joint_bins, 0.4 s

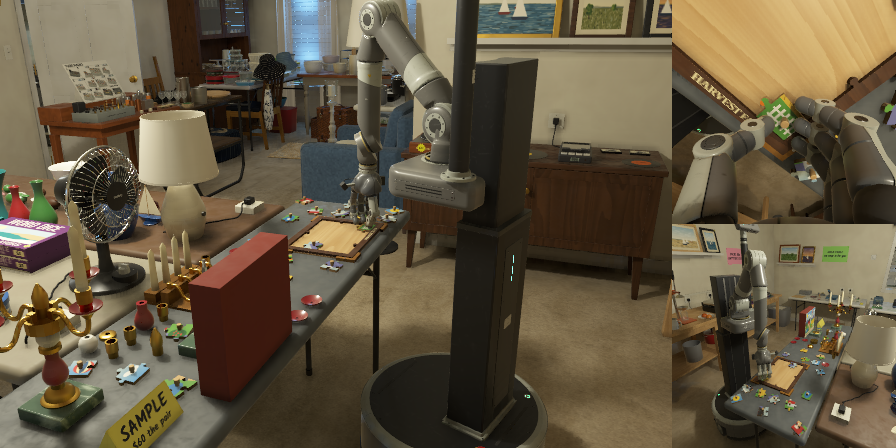R joints 8 38 -5 137 43 4 -28, 408 -81 40, 4 -2 -100, 88 -47 5, 24, tips 0 -24 176, 30 22 178, 0 23 179, -30 22 178. Torso joints 779. Base. Camera -743 1473 722, 60 -72 -34, -77 -63 -2

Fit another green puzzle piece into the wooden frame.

114 119 105 119 105 155 118 40 128 128 128 128 128 128 128 128 128 128 128 128 128 128 128 128
